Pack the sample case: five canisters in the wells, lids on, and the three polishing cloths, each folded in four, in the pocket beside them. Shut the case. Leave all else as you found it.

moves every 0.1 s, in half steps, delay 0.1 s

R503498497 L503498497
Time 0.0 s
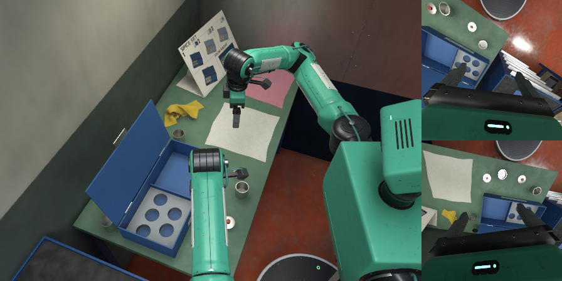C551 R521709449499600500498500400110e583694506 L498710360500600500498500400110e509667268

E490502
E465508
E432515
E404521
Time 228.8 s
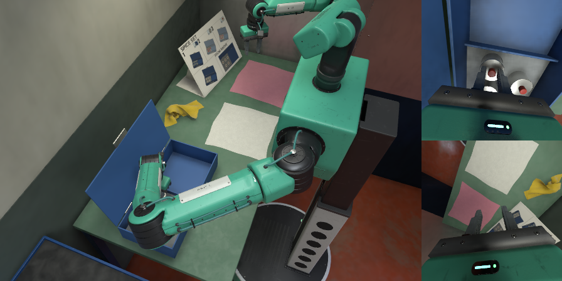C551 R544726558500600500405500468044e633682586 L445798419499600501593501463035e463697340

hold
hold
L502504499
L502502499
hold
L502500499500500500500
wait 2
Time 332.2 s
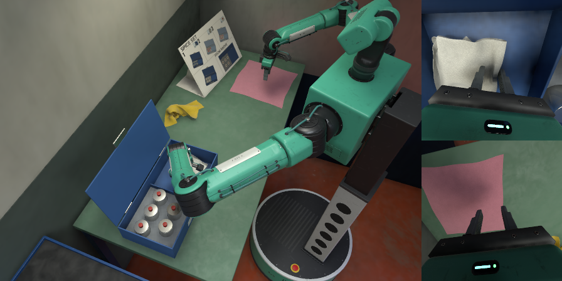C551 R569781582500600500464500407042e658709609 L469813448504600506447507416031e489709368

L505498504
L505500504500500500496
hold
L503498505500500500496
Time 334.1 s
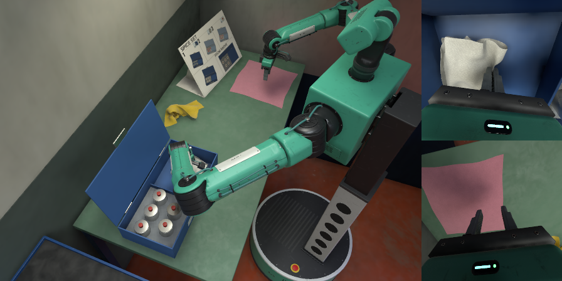C551 R569781582500600501464500407042e658709609 L471813451506599509447511416003e489710369

L499488496
L497486492500496503500
L496488488501494502500
L494492485501492502500
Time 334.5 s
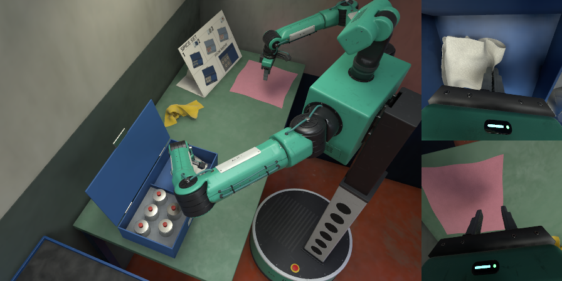C551 R569781582500600500464500407042e658709609 L471811450505599510448511415003e490709368

L493496483500492500500
L491496484500492500500
L491496484502492499500
L492498486500492497500
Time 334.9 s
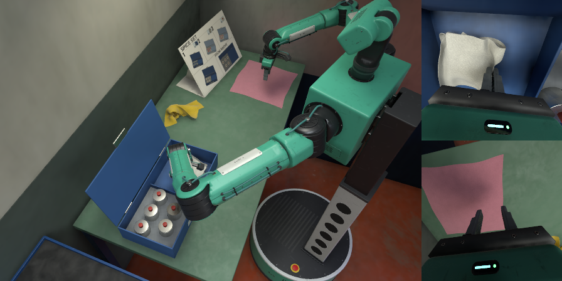C551 R569781582500600501464500407042e658709609 L469810447504599510454511412003e491708365

L494498485499492498500
L494496485500492500500
L493496483500492500500
L494498485500492500500
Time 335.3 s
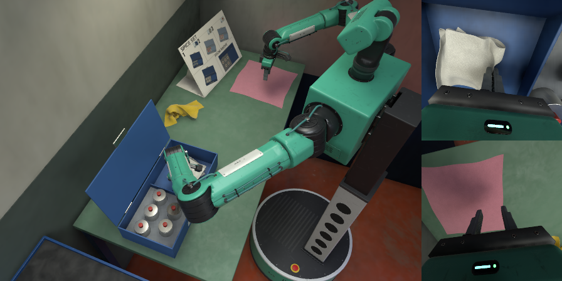C551 R569781582500600500464500407042e658709609 L467810444504599511458512410003e492708363

L494498487500494500500
L497496492500496500500
L499496496
L502498499500498500500
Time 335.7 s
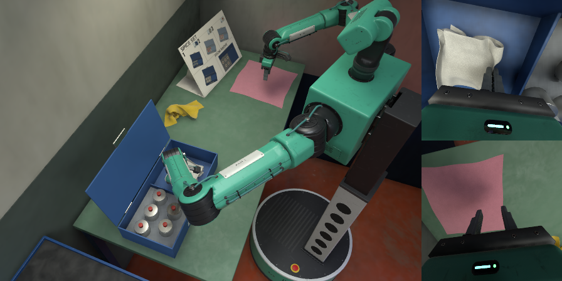C551 R569781582500600501464500407042e658709609 L465810441504599511463512408003e493707361

hold
hold
L500498497498500501514
L500498493494500502517e493492510
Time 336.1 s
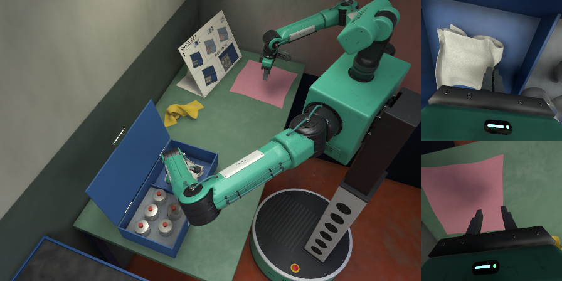C551 R569781582500600501464500407042e658709609 L465810441504599511464512407005e493707361

L499498491492500503500e490492514
L497498492492500503507e494500509
L499500491492500503500
L500500490492500503506
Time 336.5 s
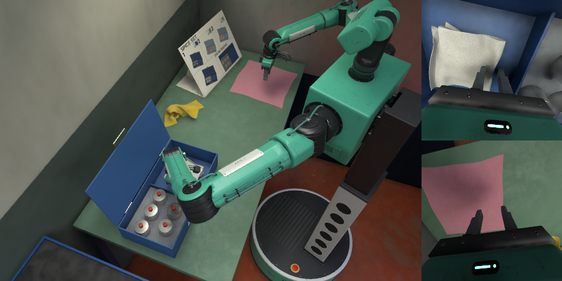C551 R569781582500600500464500407042e658709609 L464810439502600507464507407027e493706362

L500498493492500503500
L500498493492500503500
hold
hold
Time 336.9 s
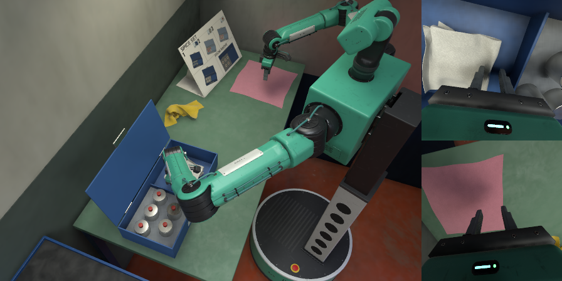C551 R569781582500600501464500407042e658709609 L464810437500600500464500407033e492707363

L502498499
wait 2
L502494499
L502488499
L503478500
L503472500
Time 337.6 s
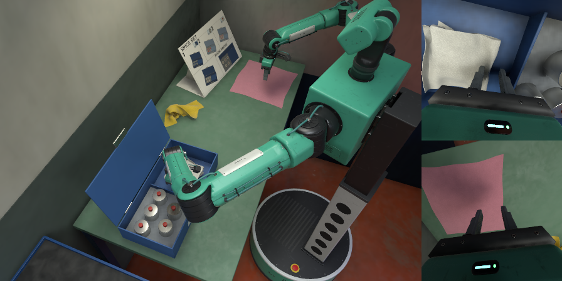C551 R569781582500600500464500407042e658709609 L464809437500600500464500407033e492706363

L503468500
L504464502
L509458509
L513454515
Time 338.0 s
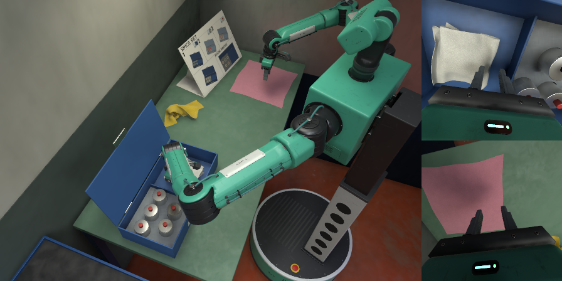C551 R569781582500600501464500407042e658709609 L464803438500600500464500407033e494705360

L517448524
L521446529
L521446529
L519450526
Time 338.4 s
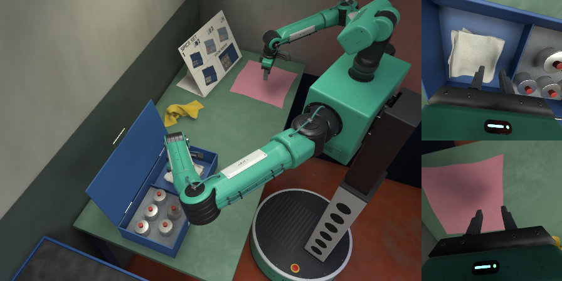C551 R569781582500600501464500407042e658709609 L467792442500600501464501407033e494703360

L514462520
L509476513
L506488505
hold
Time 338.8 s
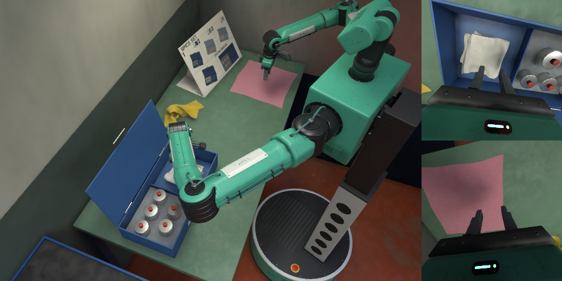C551 R569781582500600500464500407042e658709609 L470784446500600500464500407033e493702361

hold
R506500501500502500496 L509498506
R509500506500506500500 L516494516498496501500
R514500510500512500500 L528490529498492501500
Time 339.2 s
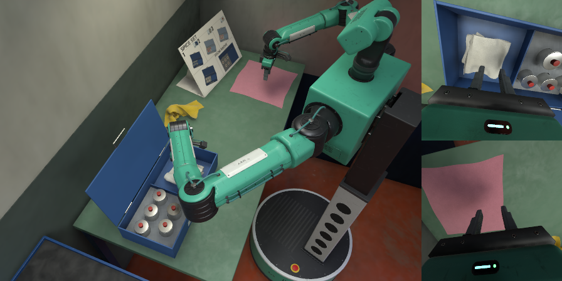C551 R570781582500600501463501407037e658709609 L471784448500600500464500407033e493702361

R518500514500516500500 L539488541500490500500e480494531
R523502518500520500500 L549486551500488500500
R527502520500522500500 L554482559501486502500
R528502522500522500500 L558482562500484500500
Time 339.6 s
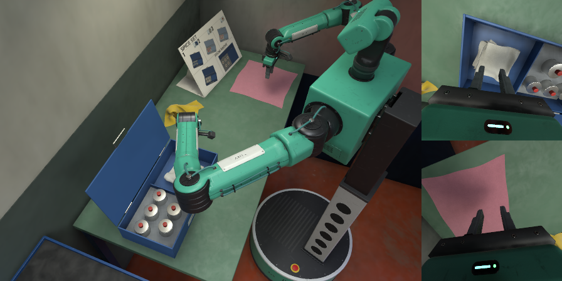C551 R574782586500600500451501413038e662709609 L479781458500600500473500404033e489701367

R526500523500524500500 L558482562500484500505
R525500521500524500500 L557484563500484500500
R527500520500524500500 L560486563500482500500e473498576
R527502520500524500500 L560490560500482500500
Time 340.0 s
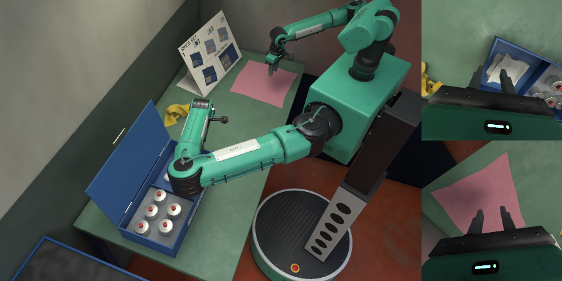C551 R578782590500600500438500422038e669709608 L490778470500600500483500401038e484702380

R527502520500524500500 L562494559502480499500
R527502520500522500500 L563500558502478499500
R526500519500522500500 L564504555501476502500
R527500520501524502500 L564506555501476502500e489510584
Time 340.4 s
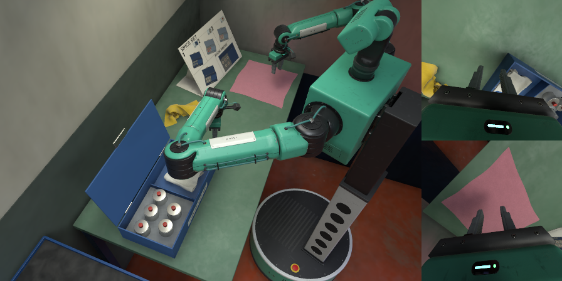C551 R584783595500600500425500434038e675708607 L503777483500600500499500400038e479703396

R525502521501524502500 L564506555500476500500e493512586
R524502520500524500500 L565506557500476500500e496516588
R524504520500524500500 L564508555502476499500e501516585
R524506520502524499500 L565508557502476499500
